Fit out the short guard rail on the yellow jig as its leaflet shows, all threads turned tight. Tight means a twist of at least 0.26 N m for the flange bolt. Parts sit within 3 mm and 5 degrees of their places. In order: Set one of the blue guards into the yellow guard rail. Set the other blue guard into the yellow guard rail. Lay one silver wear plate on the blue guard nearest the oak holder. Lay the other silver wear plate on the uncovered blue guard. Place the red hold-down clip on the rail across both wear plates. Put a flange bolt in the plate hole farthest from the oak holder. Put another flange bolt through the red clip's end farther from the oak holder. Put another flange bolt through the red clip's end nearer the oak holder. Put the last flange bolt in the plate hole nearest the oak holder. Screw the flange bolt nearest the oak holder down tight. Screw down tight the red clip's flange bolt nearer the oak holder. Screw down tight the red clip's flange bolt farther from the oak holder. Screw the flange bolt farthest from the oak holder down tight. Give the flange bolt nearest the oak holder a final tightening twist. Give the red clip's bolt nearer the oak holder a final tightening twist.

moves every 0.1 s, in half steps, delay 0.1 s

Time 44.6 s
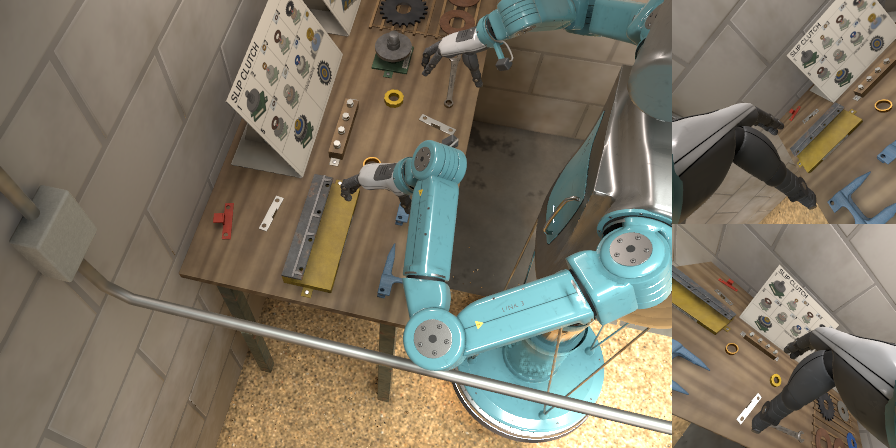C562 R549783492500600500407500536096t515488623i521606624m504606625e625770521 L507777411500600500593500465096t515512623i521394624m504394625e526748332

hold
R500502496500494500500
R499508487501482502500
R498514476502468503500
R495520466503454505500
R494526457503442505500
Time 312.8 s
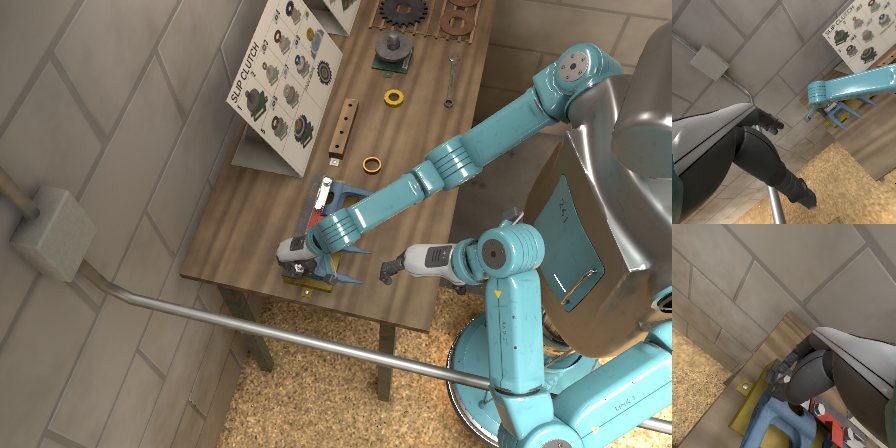C562 R464836403505600499403505526010t515529625i515564625m507543574e547789439 L523754358500600500597500474096t515512623i521394624m504393625e558746292

R488504557
R464508541
R463500487
R477500449i500499500
R511498450
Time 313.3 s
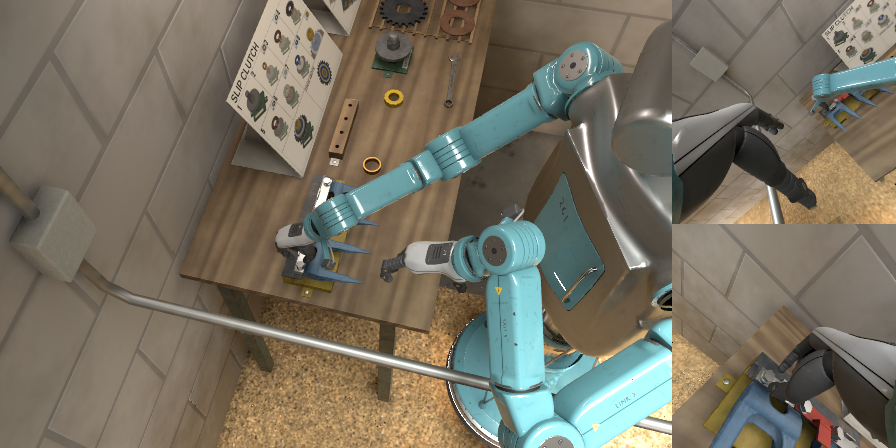C562 R461837410505600498403506526010t514529625i515564625m507543574e545788443 L524754359500600500596500474096t515512623i521394624m504393625e558746293

R540498472
R541502520
R523500551
R488504557
R464506544i498493499
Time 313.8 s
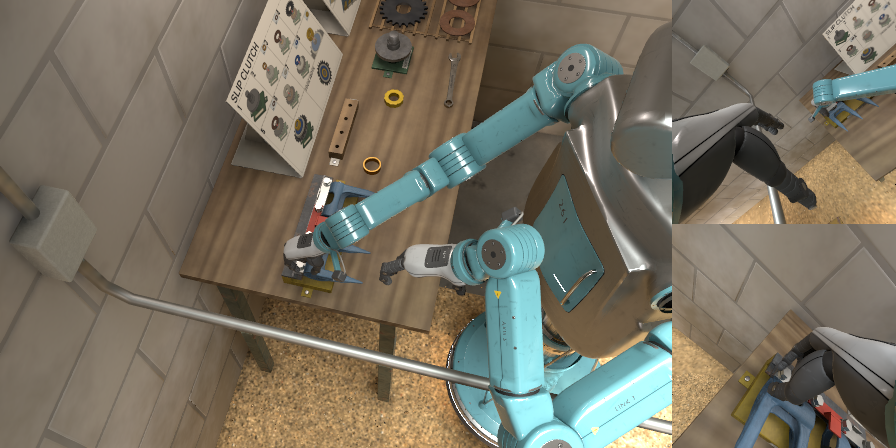C562 R466836405504600497403504524013t515529625i517571627m507543574e549792444 L523754358500600500597500474096t515512623i521394624m504393625e558746292

R462502490i499495499
R477500449i500499500
R513498449
R540498472
R541502520
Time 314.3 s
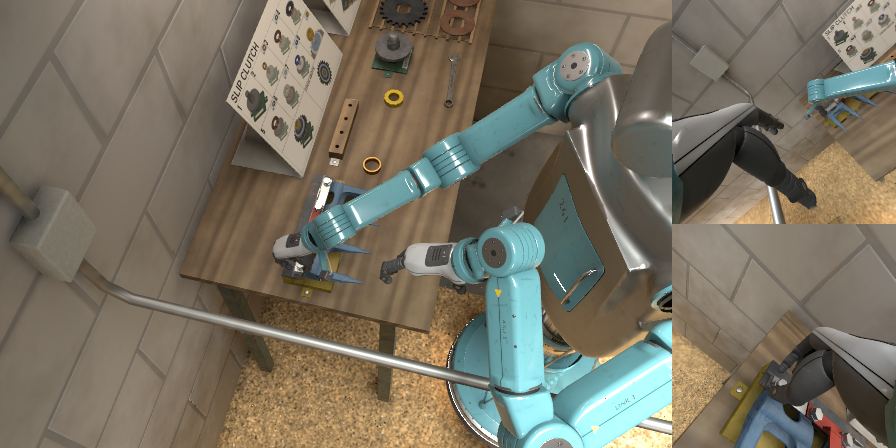C562 R462836404505600499403505525011t513528625i515564626m507543574e545787439 L523754358500600500597500474096t515512623i521394624m504393625e558746293

R522500550
R488504557
R464508541i498492498
R462502490i499495499
R477500449i500499500
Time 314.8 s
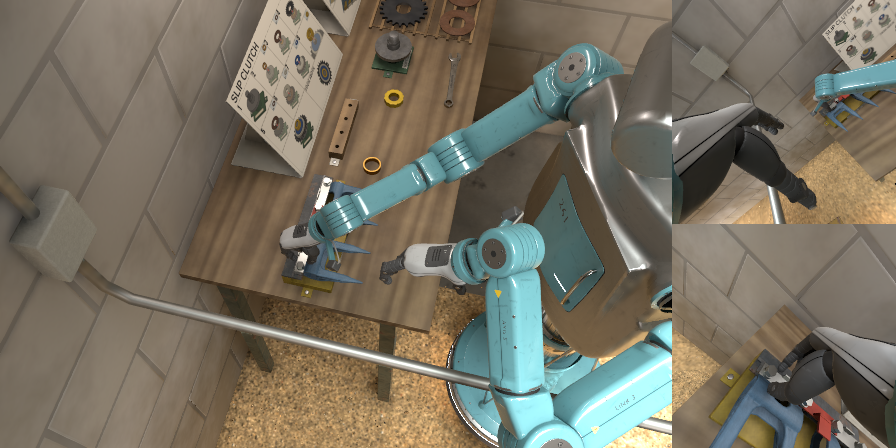C562 R463837411505600498403505525010t516529625i515565626m507543574e547790444 L524754359500600500597500474096t515512623i521394624m504393625e558746292

R513498449
R539498470
R541502520e525534537
R521500552
R488504557
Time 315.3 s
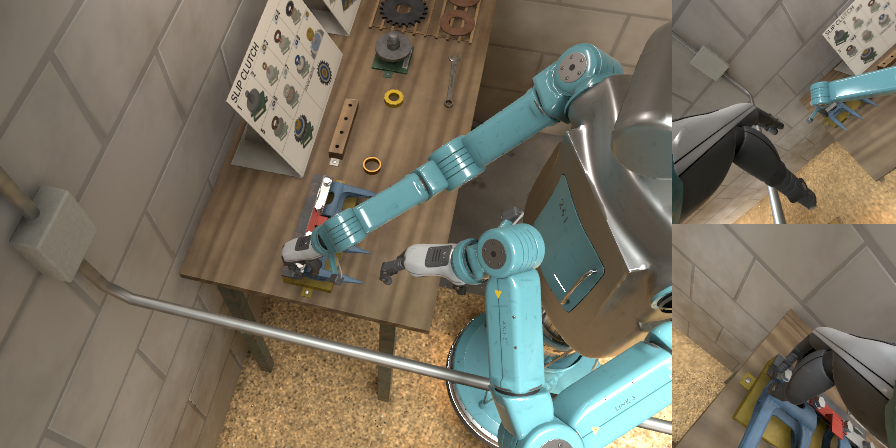C562 R466836403504600497403505525010t515529625i517566626m507543574e548791441 L524754358500600500597500474096t515512623i521394624m504393625e558746292

R463506547
R463502491i499495499
R476502450i499499500
R512500447
R541498465t508504500
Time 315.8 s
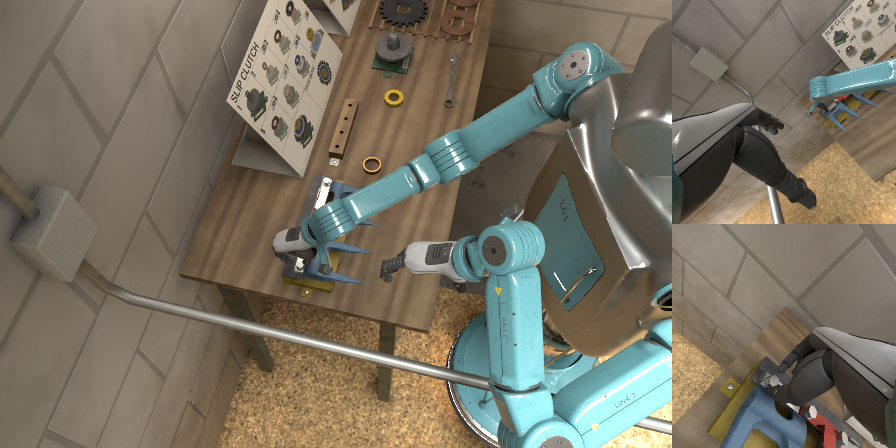C562 R461837407506600499404506526013t508525625i515564626m507543574e544786440 L524754359500600500596500474096t515512623i521394624m504393625e558746293

R533500491
R513500500t500501500
hold
hold
R506500530i500500499
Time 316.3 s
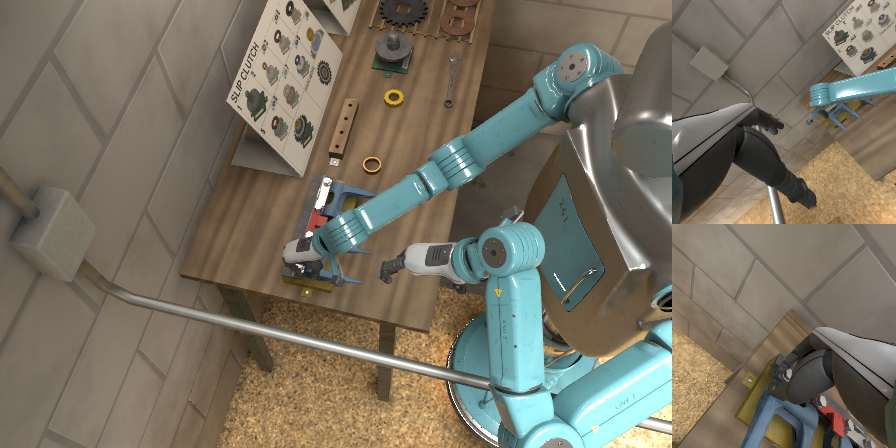C562 R466837402505600499403505526009t515529625i515564626m507543574e548790440 L523754359500600500597500474096t515512623i521394624m504393625e558746292

R509500556
R487504560
R459504553
R458502523
R479502461
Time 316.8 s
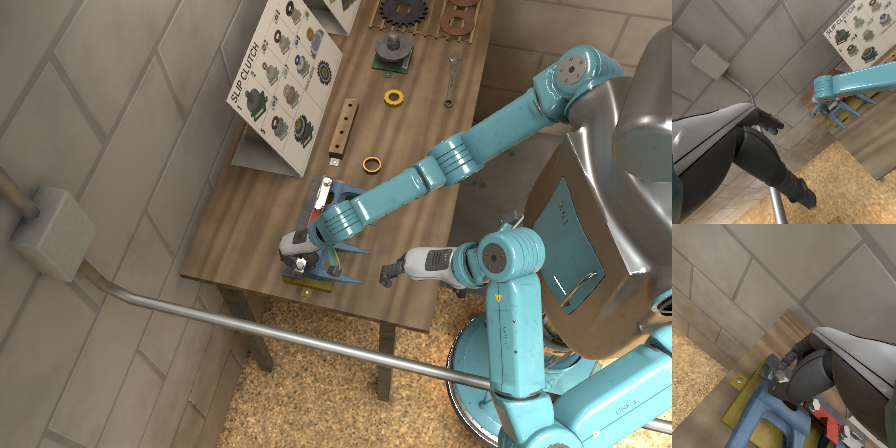C562 R463837409505600498403505525009t515530625i516565625m507543574e547790444 L524754358500600500597500474096t515512623i521394624m504393625e558746292

R513500449
R541498465t508503499
R541502516t507503499
R523502551e518524551
R488504557t501500500i499498500
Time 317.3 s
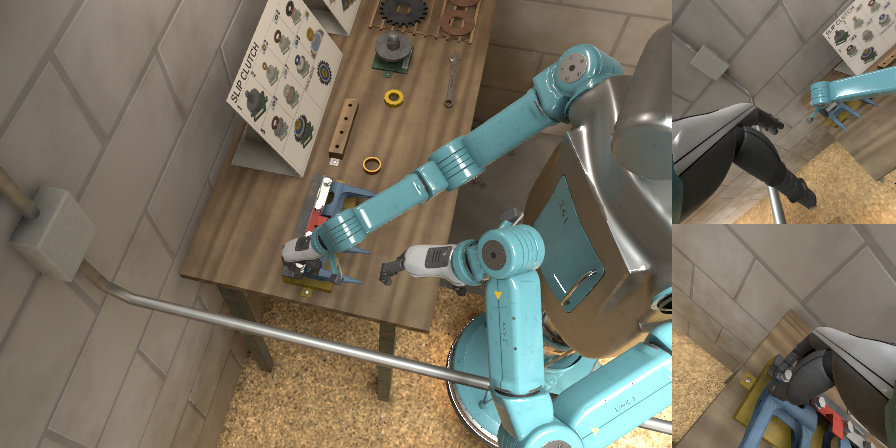C562 R466837403504600497403505525010t516530624i516566626m507543574e548791441 L523754358500600500597500474096t515512623i521394624m504393625e558746292

R463506547t498499500i498494499
R463502491t497499501i499495499
R477500451
R513498449i499500500
R542498467t509503500
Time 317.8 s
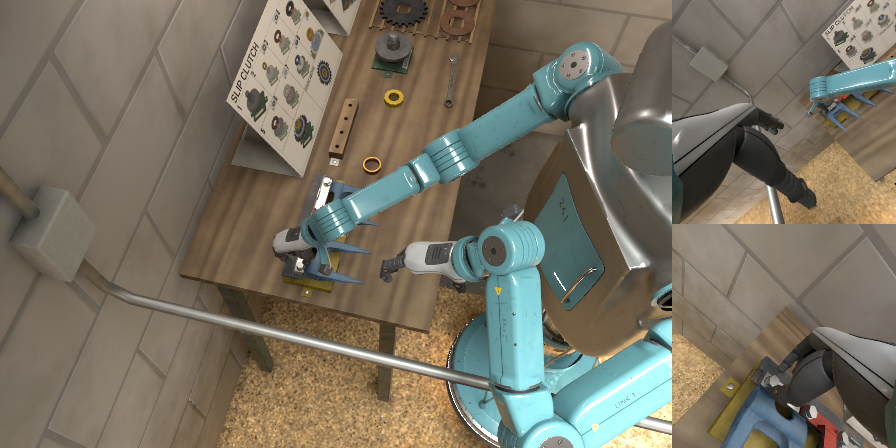C562 R461837408506600499404506526012t507526624i515564625m507543574e544786440 L524754359500600500596500474096t515512623i521394624m504393625e558746293

R542502513t507503500
R523502551t503501500
R488504559t501500500i500497499
R463506549t500499500i499494499
R463504491t498499500i499495499
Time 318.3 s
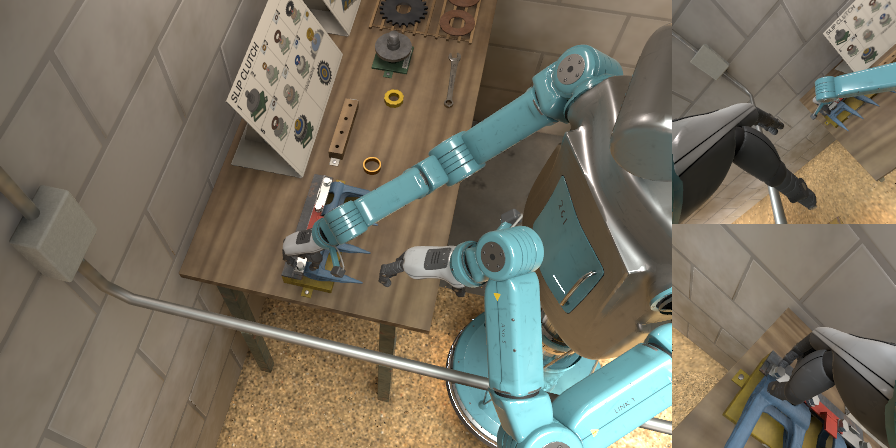C562 R465837409504600498403505525011t517530624i515568626m507543574e548791445 L523754358500600500597500474096t515512623i521394624m504393625e558746292

R477502451i499499500
R511498450
R537496467499500503500t509503500
R524502504501502506500t507503500
R497504530503494510500
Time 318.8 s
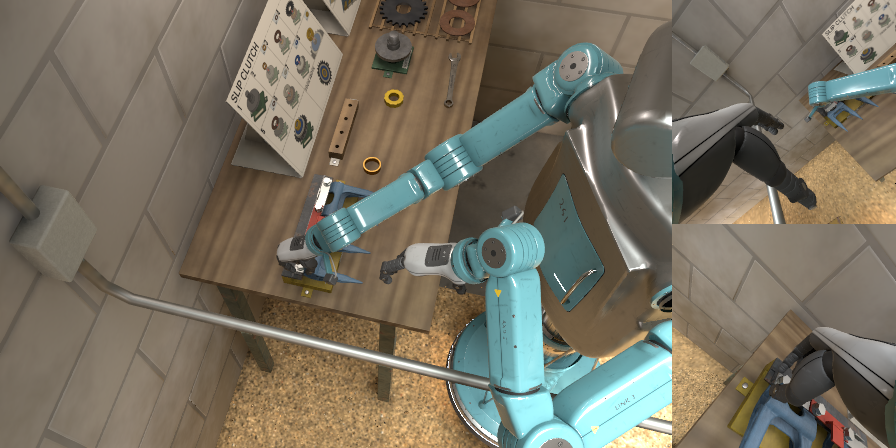C562 R464837403505600499403505526010t513529624i515564626m507543574e546789439 L523754359500600500597500474096t515512623i521394624m504393625e558746292

R487504528502454508500t501500500
R494506516501414502500e496502580
R501506506500396500500
R500504504500394500500t497498501
R500504504500398500500t497496502
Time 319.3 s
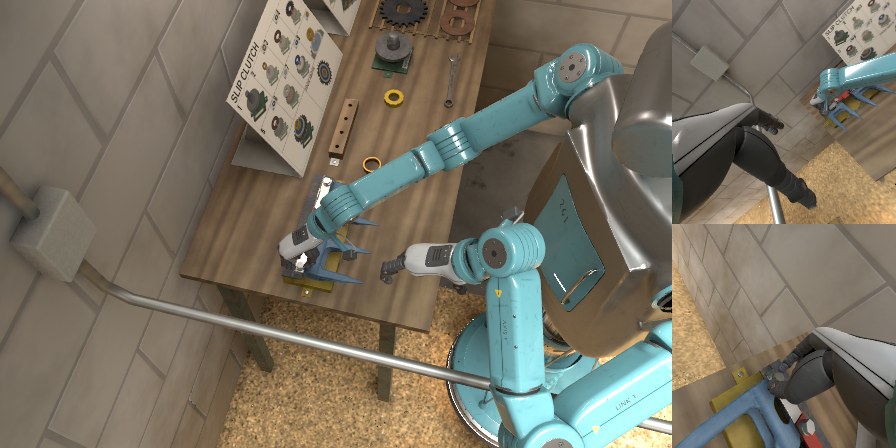C562 R463837407500600500403500474006t518532623i515565626m507543574e547790454 L524754359500600500597500474096t515512623i521394624m504393625e558746292

R500506504500404500500t496495502
R498504505498428501500t497495501
R498500501498466501500t499495501
Rt500498500
R500498500500498500500t501501500
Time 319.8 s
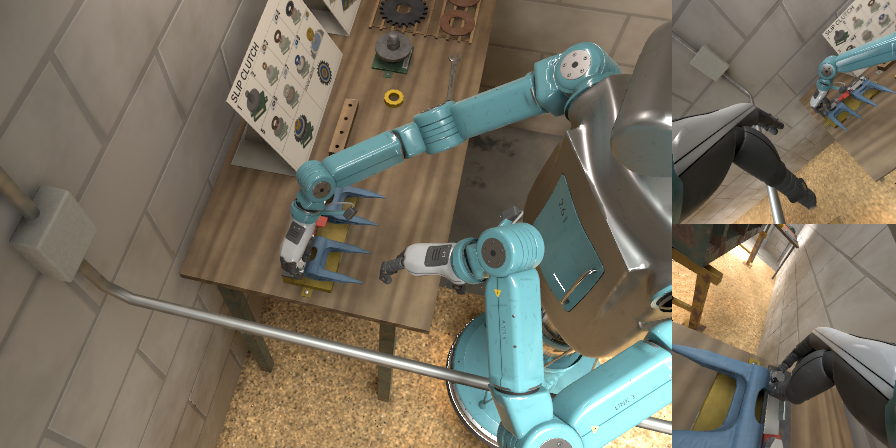C562 R463838407500600500443500418011t514528625i515565626m507543574e540781456 L523754359500600500597500474096t515512623i521394624m504393625e558746292

Rt501502499
hold
hold
R500500500498512501500
R500500500498526501500
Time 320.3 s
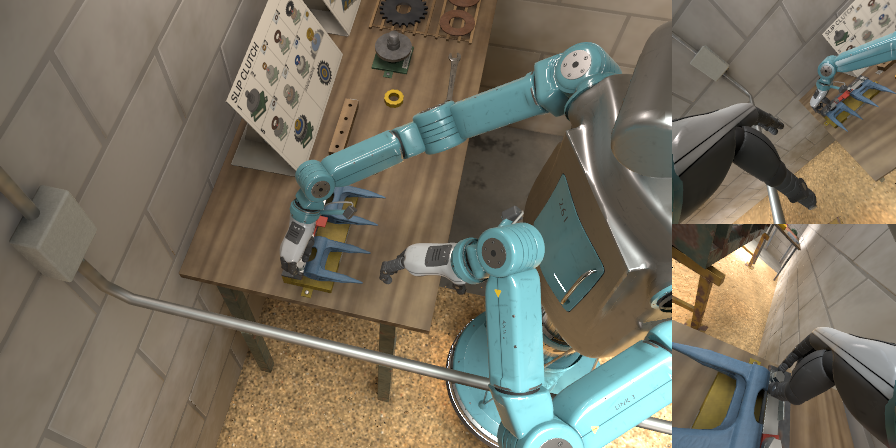C562 R463837407500600500444500417009t515529624i515565626m507543574e540781456 L523754359500600500597500474096t515512623i521394624m504393625e558746292

R501500502500534500500e514514520
R500498500500536500500
R500498500500530500500
R500500500500520500500
R498500501500510500500
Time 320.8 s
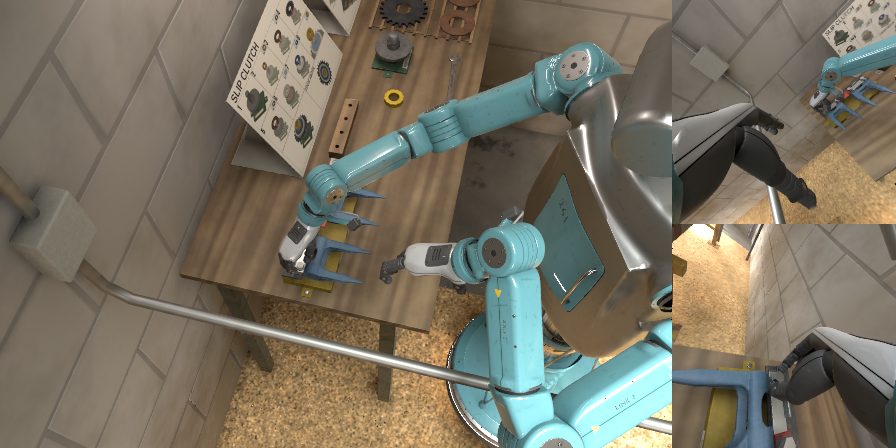C562 R463837407500600500423500436009t515530624i515565626m507543574e543785459 L524754359500600500597500474096t515512623i521394624m504393625e558746292

hold
hold
hold
R502502499497494504500t500504500i501494500
R502502499496492506500
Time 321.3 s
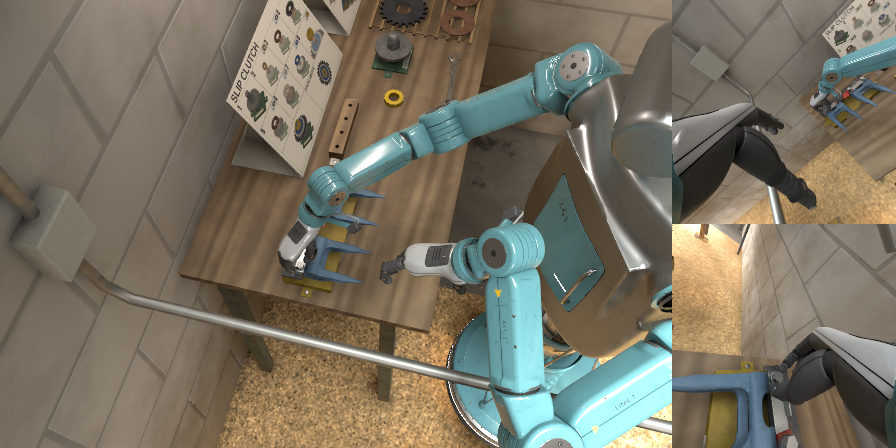C562 R463837407500600499421499439009t515530624i515564626m507543574e543785459 L523754359500600500597500474096t515512623i521394624m504393625e558746292

R503502501497494504500t500504500i501494500
Rt500502500i500499499
Rt501505498i501491497m500500499
Rm500500498
R500500500t501506499i502491498
Rt501506499i502490498m500500498
Rt501508498i502489497m500500498
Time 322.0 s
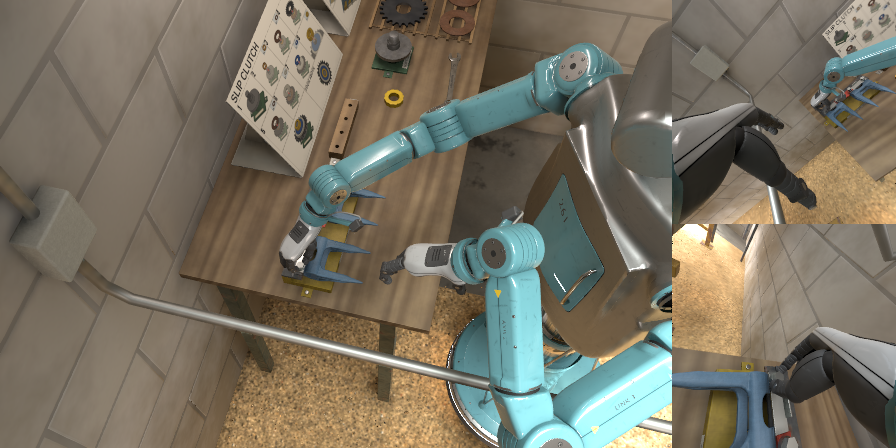C562 R463837407497600498423496436003t515534624i516560626m507543572e544786460 L523754359500600500597500474096t515512623i521394624m504393625e558746292

Rt500509497i501488496m500500498
Rt501510497m500500498
Rt501511497i502487495
Rt501512496i502486495m500500498
Rt501513496i502485495
Ri503484494
Rt501514495i503483493m500500499
Rt501515495i503482493
Rt502516494i504481492m500500498
Rt502517494i504480492
Rt502518493
Rt501519493i501478491
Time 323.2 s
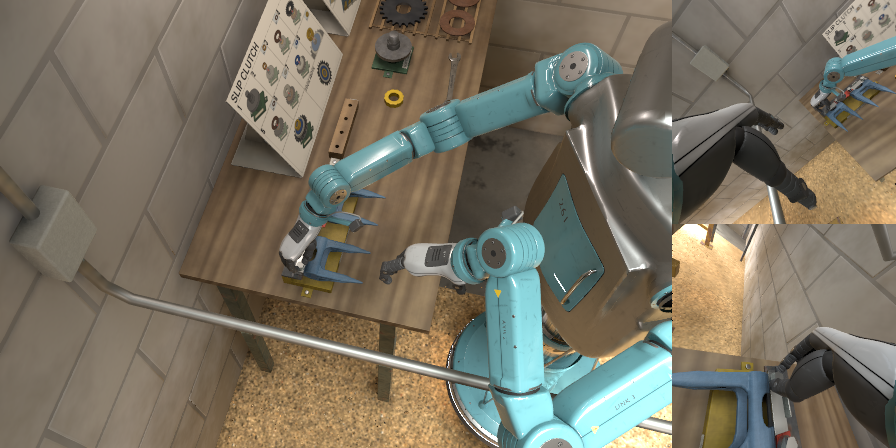C562 R463837407497600498423496436002t516535624i518559626m507544567e544786461 L523754359500600500597500474096t515512623i521394624m504393625e558746292

Rt501520492i501477490m500501499
hold
Rt503522491i504476489
Rt504523491i505475489m500500499
R501500502500502500500i505474488
R501500502500516500500t504524490i505473488
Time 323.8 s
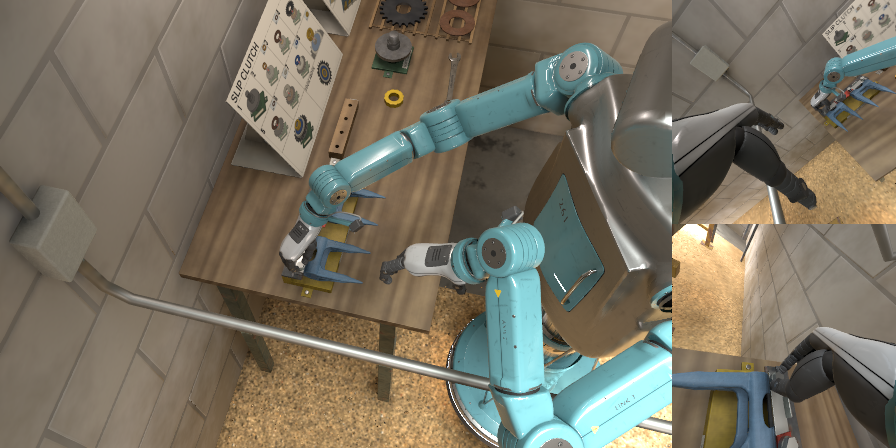C562 R463837407497600498423496436002t515535624i516559625m507545565e544786460 L523754359500600500597500474096t515512623i521394624m504393625e558746292

R501502502500530500500t504525489i505472487m500500499
R502502499500536500500t504526489i505471486
R502502499502538499500t505527488i505471485m500500499
R501500502502538499500
R501500502500538500500t508528488i505471485m500501499
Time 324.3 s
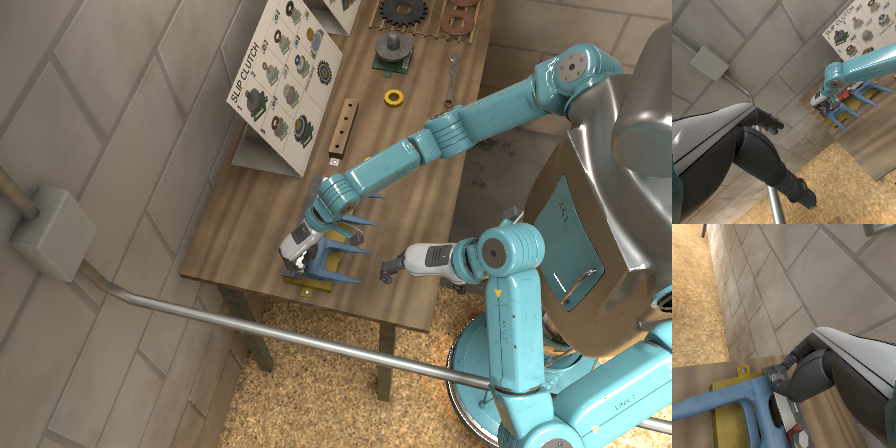C562 R463837407497600499408497460001t512535623i516558625m507545564e546789459 L523754359500600500597500474096t515512623i521394624m504393625e558746292

R500500504500538500500
R500500504500538500500
R500500504500534500500t512528487
R502500504503530501500
R502500504503528501500
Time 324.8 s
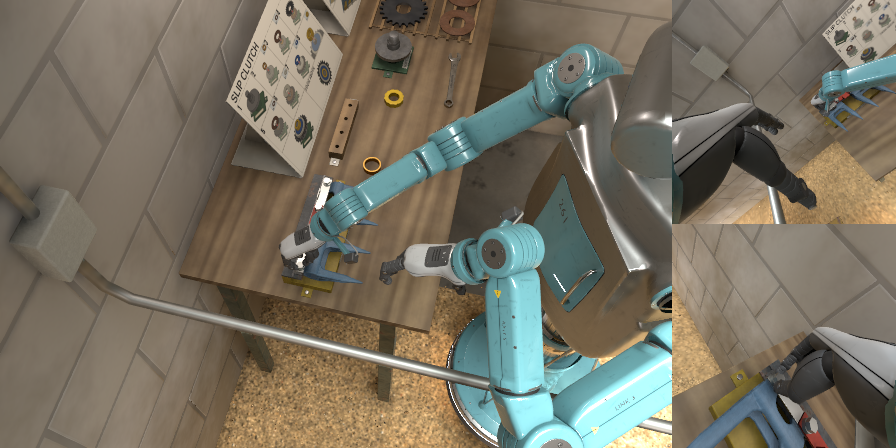C562 R463837406496600499400496491001t509535623i517557625m507545563e548792453 L523754358500600500597500474096t515512623i521394624m504393625e558746292

R500500504500524500500
R501500506500516500500t515528488i505472486
R503500505502512499500
R503500505502510499500
R501500506502508499500
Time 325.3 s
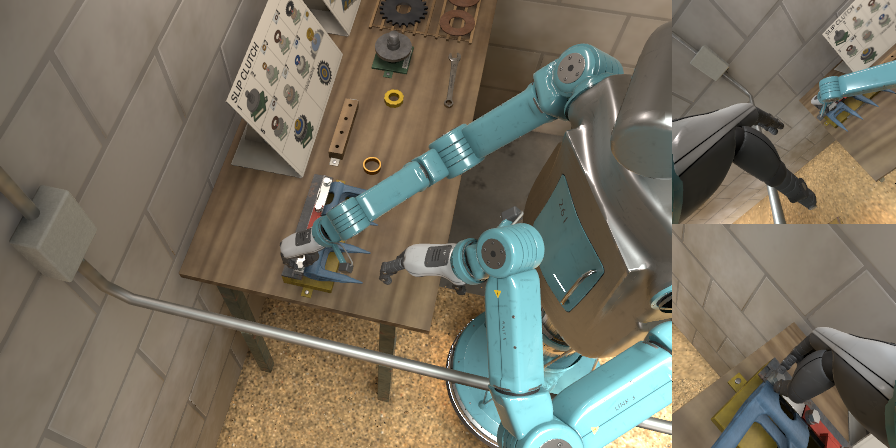C562 R463837406496600500400496507001t509536623i517557625m507545563e549792449 L523754358500600500597500474096t515512623i521394624m504393625e558746292

R503500505502508499500t516529487
R503500505500508500500
R503500505500508500500
R503500505502510499500t518529487
R503500505501510497500
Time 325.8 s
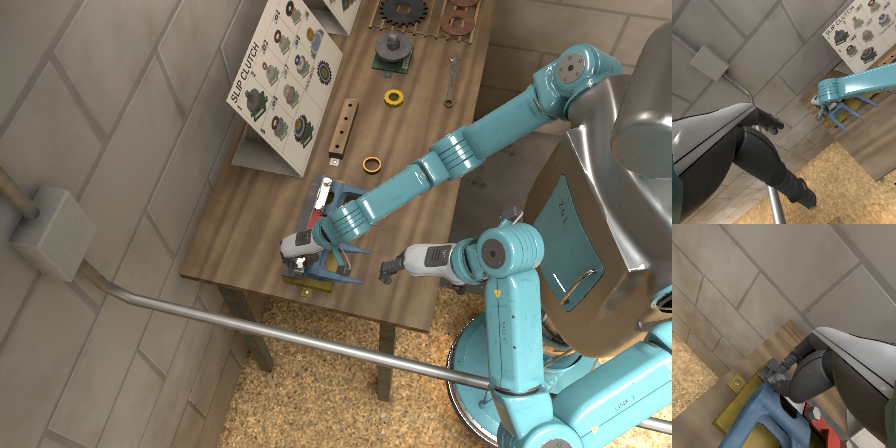C562 R463837406496600500401496513001t509536623i517557625m507545563e549792447 L523754358500600500597500474096t515512623i521394624m504393625e558746292

R503500505501508497500
R503500505500508500500
R503500505500510500500t519529486i505473487
R503500505502510499500
R503500505502510499500
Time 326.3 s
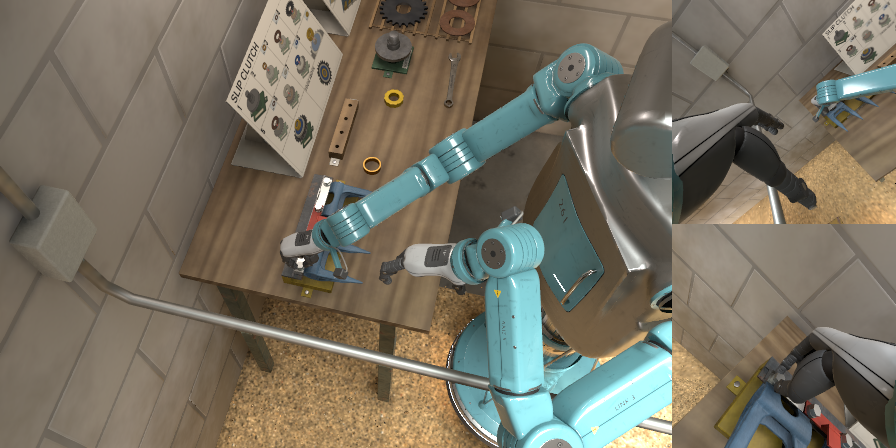C562 R463837406496600500402496520001t508535623i517557625m507545563e549792445 L523754358500600500597500474096t515512623i521394624m504393625e558746292

R501500502500498500500t521530486
hold
hold
R501500502
hold
R501500502500504500500
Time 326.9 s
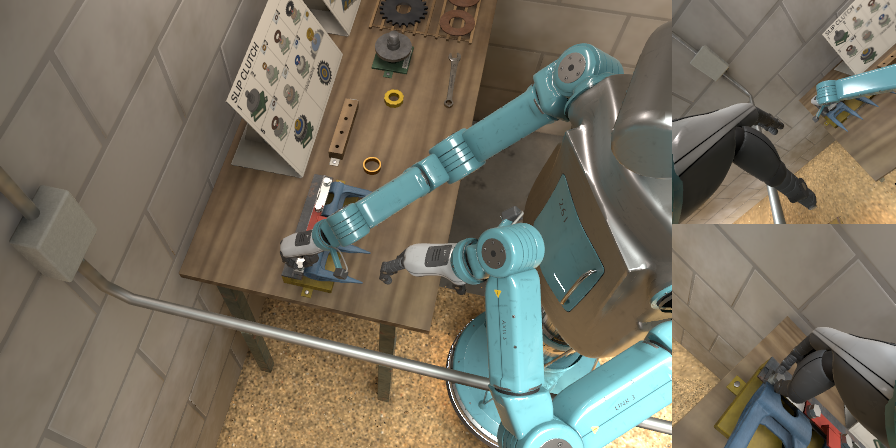C562 R463837406496600500402496518001t508535623i517557625m507545563e549792445 L523754359500600500597500474096t515512623i521394624m504393625e558746292

R501500502500512500500
R501500502500520500500
R501500502500522500500
R501500502500522500500
R501500502500518500500
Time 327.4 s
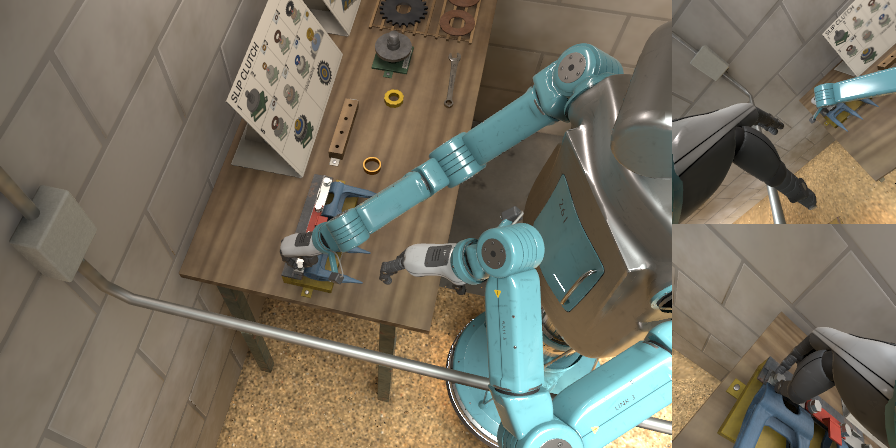C562 R463837406495600500405496530001t507536623i517557625m507545563e548791443 L523754358500600500597500474096t515512623i521394624m504393625e558746292

R501500502500514500500
R504500503502510499500
R504500503501510497500
R504500503499510498500
R504500503500510500500
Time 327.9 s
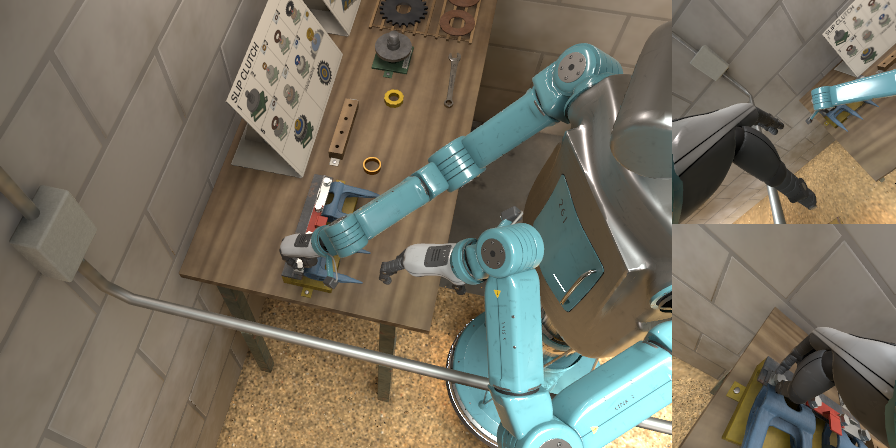C562 R463837406496600501408496538000t506536623i517557625m507545563e548790440 L523754358500600500597500474096t515512623i521394624m504393625e558746292

R504500503502510499500
R504500503502510499500
R504500503499510498500
R502500504499510498500
R503502510502510499500t499520490i505473486
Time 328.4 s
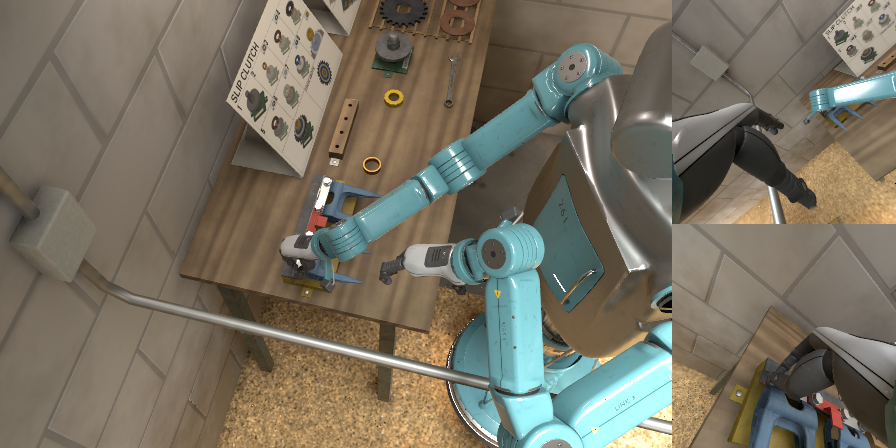C562 R462837406495600500411496544000t525551618i516554624m507545563e548790437 L523754358500600500597500474096t515512623i521394624m504393625e558746292

R511500504502510499500t491506498i505475487
R512498503501514497500
R512498503501516497500
hold
hold
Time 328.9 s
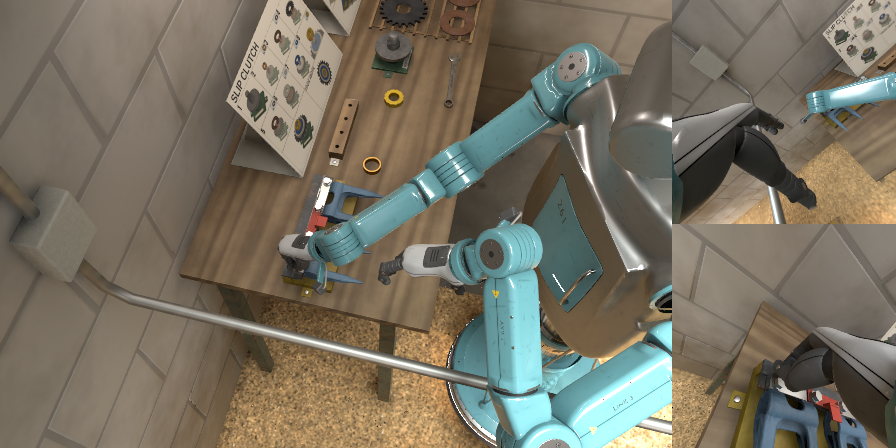C562 R462837406495600501416495554000t527558615i517551624m507545563e546788434 L523754358500600500597500474096t515512623i521394624m504393625e558746292

R504496500500500500500
hold
Rt492505497i504476487
R507498501i504476488
Rt493505496
R503498501500500500500t493504497i503478488m500500499
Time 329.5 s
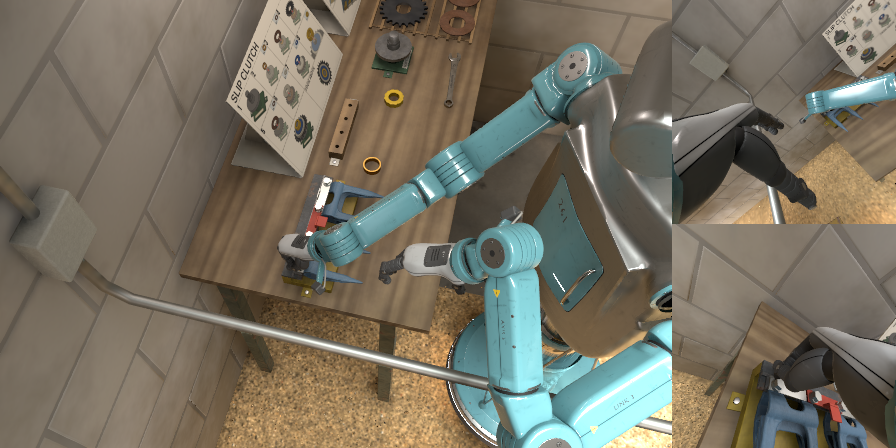C562 R461837406495600501416495554000t528557615i517550624m507545563e546787434 L523754359500600500597500474096t515512623i521394624m504393625e558746292

Rt492498501i501485493m500501497
Rt491492505i499493497
Rt489486506i496502501m500501497
Rt488485505i494505502m500499501
Ri497504502m499498504
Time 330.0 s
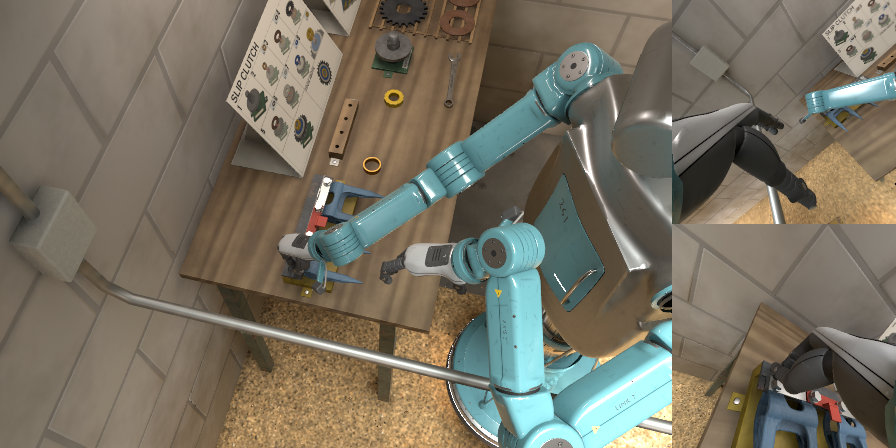C562 R461836406494600501416494554000t528552618i517548624m507547560e546787434 L523754359500600500597500474096t515512623i521394624m504393625e558746292

Rm499498506
Rm500499505
R500500500t497499501
Ri499499499m500500502
Rt497501501
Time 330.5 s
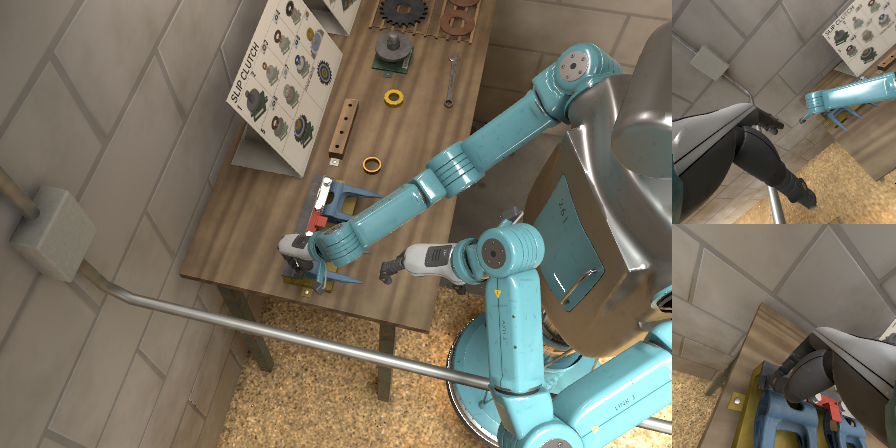C562 R461836406494600501416495554000t520538622i516552626m507544566e546787434 L523754359500600500597500474096t515512623i521394624m504393625e558746292

Ri499499499m500500501
hold
Rt498500500i499503500m500500502
Rt498495501i498509501m500499504
Rt497491501i497513501m500500505
Rt497491501i497513501m500500505
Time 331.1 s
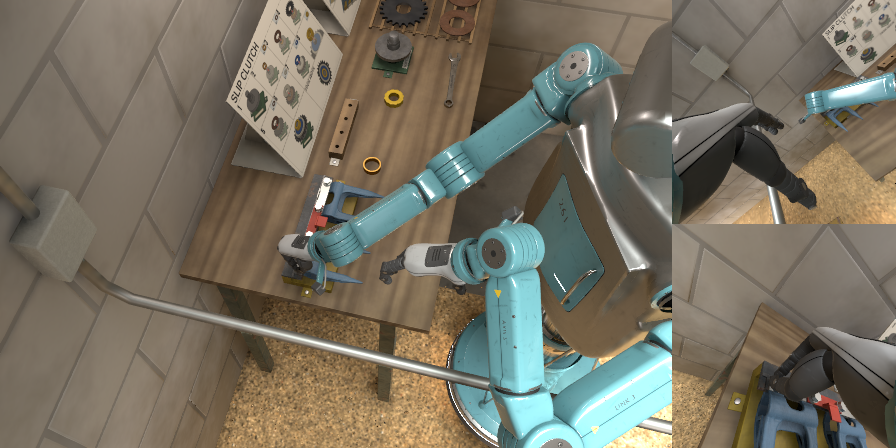C562 R461836406494600501416495554000t518536623i516553626m506544570e546787434 L523754359500600500597500474096t515512623i521394624m504393625e558746292

Rt497493501i498515500
hold
Rt499499501i500506499
Rt500501500i501499498
Rt500501500
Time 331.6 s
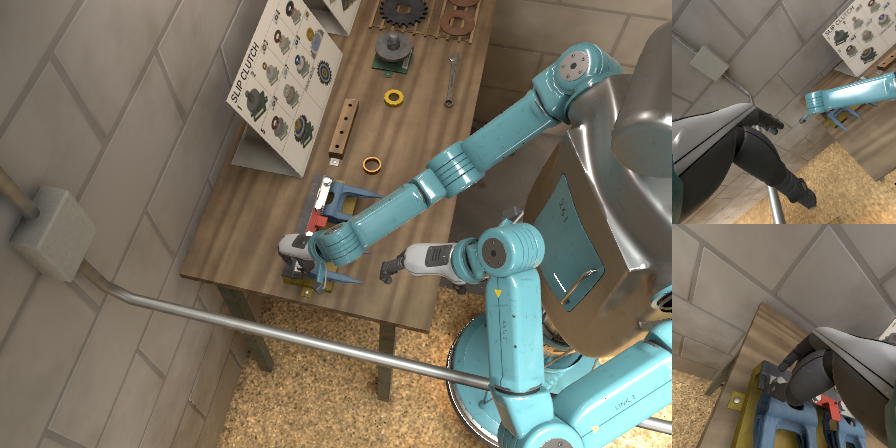C562 R461836406495600501416495554013t515528625i515567626m506544574e546787434 L523754359500600500597500474096t515512623i521394624m504393625e558746292

Ri500498499
R501490502
R504474503
R508466521499492498500
R513466545501480497500
R519476575501468497500e521534599
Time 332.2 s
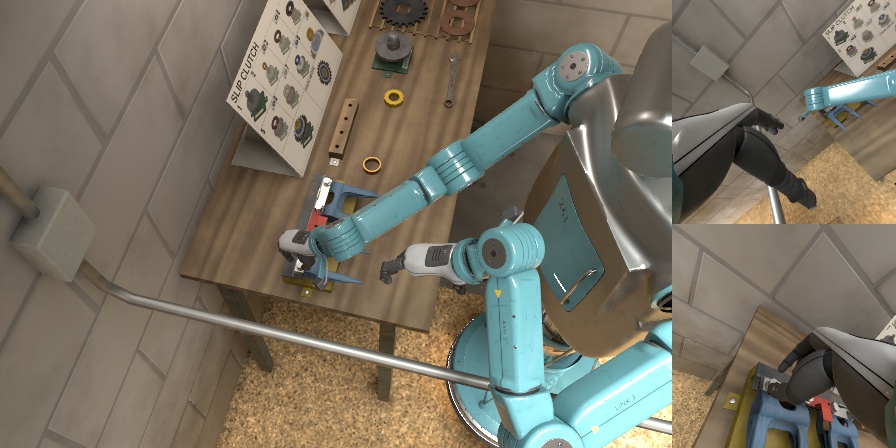C562 R462832408495600501415495552011t515528625i515565625m506544574e547788437 L523754358500600500597500474096t515512623i521394624m504393625e558746292

R525490597501460497500e528530627
R528500609501454497500
R530502612500452496500
R530500612500452496500
R529500610500452496500
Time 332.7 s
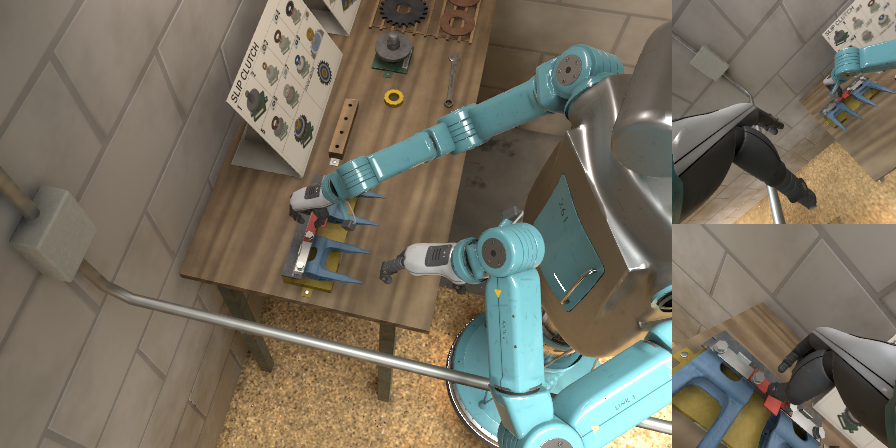C562 R469829433497600500402497517011t515528625i515565625m506544574e556795468 L523754359500600500597500474096t515512623i521394624m504393625e558746292

R527500607500452496500
R527502602501456497500
R520518579499466498500
R512538548499480498500
R506540522499490498500
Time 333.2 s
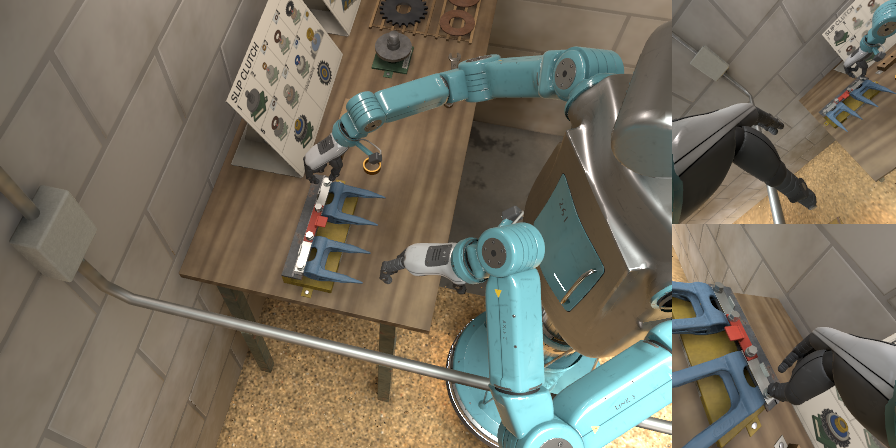C562 R477830460499600500403499477011t515528625i515565625m506544574e567787495 L524754359500600500597500474096t515512623i521394624m504393625e558746292

R503530505
R500518500
hold
hold
hold
